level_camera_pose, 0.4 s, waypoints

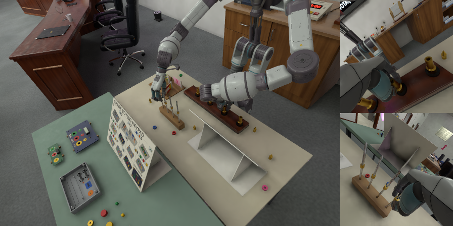R -181 869 953, 0 100 1, -62 0 -79, 14, tips 22 43 152, 33 75 154, 9 78 154. L 214 954 870, 4 100 4, -79 6 -61, 0, tips 9 -52 149, 35 -75 155, 8 -67 152. Base. Camera 1017, -10 73 68, 99 14 0
R455717488500600501438500421014t500500500i500500500m500500500 L554739468504600504421506439000t500500500i500500500m500500500 B500500500

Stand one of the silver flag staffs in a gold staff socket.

R455717488500600501438500421012t499498501i501497501m500496501 L554740466504600504421506439000t514479492i496519493m500508496
